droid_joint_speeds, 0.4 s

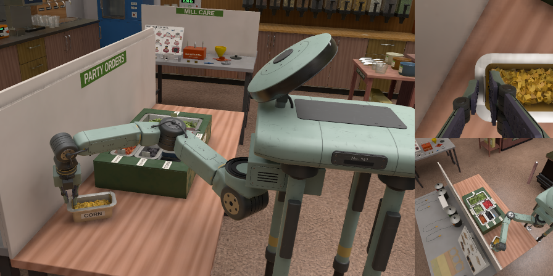R joints 43 105 -89 87 -94 97 106, 823 -51 88, 16 -29 -94, -88 -47 -1, 14. Torso joints 568. Base. Camera 218 996 829, 12 -91 -40, -99 -15 5

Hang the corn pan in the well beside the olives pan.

[0.00, -0.02, -0.03, 0.01, -0.02, -0.02, 0.01, 0.88, 0.000, 0.000, 0.000, 0.000]
